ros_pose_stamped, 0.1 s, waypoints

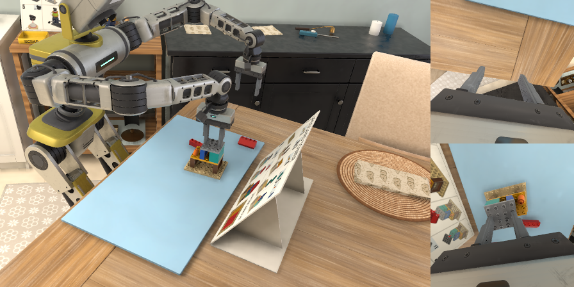R 486 3 121, 1 0 -100, -100 -4 -1, 38. L 485 382 133, 0 0 -100, -99 12 0, 73. Base. Camera 796 -969 835, -24 78 -58, 93 35 8
right_pose: {position: {x: 0.4858, y: 0.0034, z: 0.1212}, orientation: {x: -0.720, y: 0.694, z: -0.002, w: 0.003}}
right_gripper: {position: 0.0379}
left_pose: {position: {x: 0.4855, y: 0.3821, z: 0.1329}, orientation: {x: -0.664, y: 0.748, z: 0.000, w: 0.000}}
left_gripper: {position: 0.0731}
base: {forward: 0.0000, left: 0.0000, turn_left: 0.000}

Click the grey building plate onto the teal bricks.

right_pose: {position: {x: 0.4859, y: 0.0035, z: 0.1063}, orientation: {x: -0.720, y: 0.694, z: 0.001, w: 0.001}}
left_pose: {position: {x: 0.4872, y: 0.3827, z: 0.1314}, orientation: {x: -0.661, y: 0.750, z: -0.002, w: 0.000}}
base: {forward: 0.0000, left: 0.0000, turn_left: 0.001}
